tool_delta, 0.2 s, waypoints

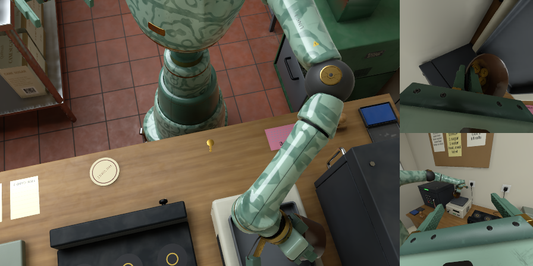R -279 589 536, 64 7 -77, -74 -22 -64, 110. L 245 851 83, 65 69 -31, -34 63 69, 9. Camera 1100, 0 92 40, 100 0 0

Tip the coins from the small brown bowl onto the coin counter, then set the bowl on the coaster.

R500500499 L506506492512488503491
